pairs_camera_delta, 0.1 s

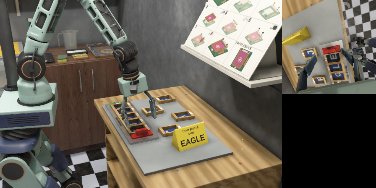R -1 98 1301, 20 89 42, -91 32 -25, 100. Camera 723, 0 -91 -41

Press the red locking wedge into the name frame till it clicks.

position x=+0 y=-39 z=-18 rotation rx=-0.4 ry=-2.5 rz=+5.6
